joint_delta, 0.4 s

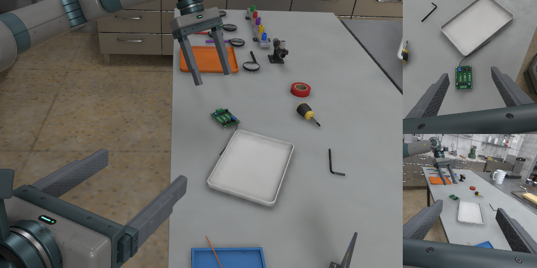R joints 53 34 -25 141 -105 66 15, 483 -16 302, 35 91 -22, 94 -34 4, 108. L joints 20 80 0 98 -78 84 -38, 546 549 140, 39 -39 -84, -75 -66 -4, 85. Torso joints 661. Camera 586 -377 652, -5 79 -61, 99 10 4

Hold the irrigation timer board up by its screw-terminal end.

R539460433507389557512473 L680407340431384612468500
